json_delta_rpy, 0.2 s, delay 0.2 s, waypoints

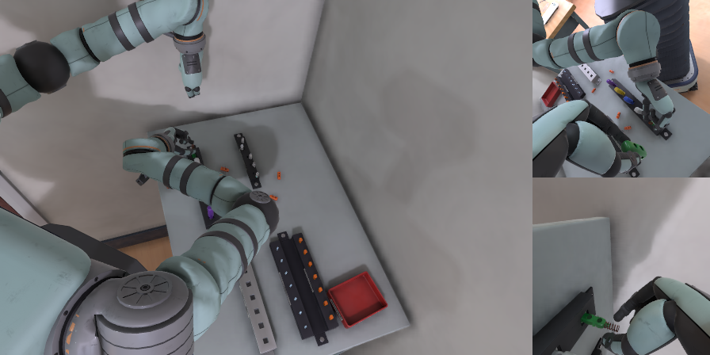R 519 -1 63, 49 -52 -70, 73 68 0, 9, tips 12 24 104, 13 55 105, 5 36 60. L 563 11 227, 31 25 -92, 69 61 39, 5, tips 14 -27 105, 13 -51 106, 5 -38 52. Base. Camera 40 -359 865, 51 15 -85, 41 -91 9

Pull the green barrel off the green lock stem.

{"right": {"position": {"x": 0.4, "y": 0.3, "z": 4.7}, "rotation": {"roll": 0.1, "pitch": 0.2, "yaw": 0.0}, "thumb": {"thumb_x": 0.7, "thumb_y": -0.7, "thumb_z": 1.0}, "index": {"index_x": -0.1, "index_y": -0.8, "index_z": -0.5}, "middle": {"middle_x": 0.0, "middle_y": 0.1, "middle_z": 2.5}}, "left": {"position": {"x": 27.3, "y": 12.4, "z": 75.0}, "rotation": {"roll": 7.1, "pitch": -7.0, "yaw": -7.2}, "grip": 0.00, "thumb": {"thumb_x": 0.8, "thumb_y": -8.1, "thumb_z": -2.3}, "index": {"index_x": 1.0, "index_y": 8.9, "index_z": -3.0}, "middle": {"middle_x": 0.0, "middle_y": 0.0, "middle_z": 1.0}}, "base": {"forward": 0.1, "left": 0.0, "turn_left": 0.0}}
